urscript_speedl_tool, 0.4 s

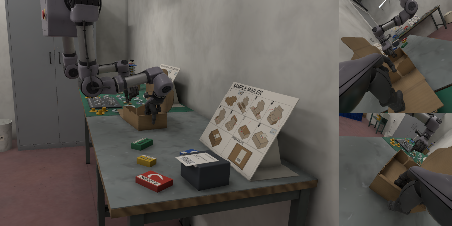R -79 372 1436, 2 100 3, -45 -1 89, 32, tips 15 23 124, 23 70 125, 5 70 125, -11 39 65, -27 37 59. L -224 340 1734, 15 94 -31, -41 35 84, 33, tips 15 -13 111, 24 -79 113, 5 -43 74, -11 -40 66, -27 -37 60. Base. Camera 420, 1 23 97, 100 -3 0

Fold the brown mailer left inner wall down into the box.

speedl(in_tool([0.000, 0.000, 0.000, 0.00, 0.00, 0.00]), a=5) # right
rq_move(170) # right
set_thumb([0.000, 0.000, 0.000]) # right
set_index([0.000, 0.000, 0.000]) # right
set_middle([0.000, 0.000, 0.000]) # right
set_ring([0.000, 0.000, 0.000]) # right
set_little([0.000, 0.000, 0.000]) # right
speedl(in_tool([-0.023, 0.121, 0.070, -0.03, 0.01, 0.00]), a=5) # left
rq_move(167) # left
set_thumb([0.000, 0.000, 0.000]) # left
set_index([0.000, 0.000, 0.000]) # left
set_middle([0.000, 0.000, 0.000]) # left
set_ring([0.000, 0.000, 0.000]) # left
set_little([0.000, 0.000, 0.000]) # left
set_base([0.000, 0.000, 0.000])
